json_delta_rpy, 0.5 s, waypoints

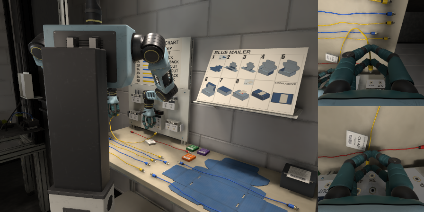R 534 -146 99, 3 -1 -100, 64 77 1, 0, tips 19 -4 132, 19 7 133, -19 7 129, -19 -6 129. L 510 102 175, 0 0 -100, 55 83 0, 0, tips 19 5 131, 19 -5 132, -19 -8 130, -19 6 129. Base. Camera -741 -359 520, 97 11 -21, 12 -99 2

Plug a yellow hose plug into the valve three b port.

{"right": {"position": {"x": 0.0, "y": 0.0, "z": 0.2}, "rotation": {"roll": 0.0, "pitch": -0.1, "yaw": 0.0}, "thumb": {"thumb_x": 0.0, "thumb_y": 10.2, "thumb_z": -6.2}, "index": {"index_x": 0.0, "index_y": -20.0, "index_z": -10.0}, "middle": {"middle_x": 0.0, "middle_y": -10.5, "middle_z": -5.2}, "ring": {"ring_x": 0.0, "ring_y": 10.5, "ring_z": -5.2}}, "left": {"position": {"x": -0.3, "y": 0.0, "z": 0.2}, "thumb": {"thumb_x": 0.0, "thumb_y": -17.1, "thumb_z": -9.3}, "index": {"index_x": 0.0, "index_y": 26.5, "index_z": -16.5}, "middle": {"middle_x": 0.0, "middle_y": 19.2, "middle_z": -10.4}, "ring": {"ring_x": 0.0, "ring_y": -18.9, "ring_z": -10.2}}}
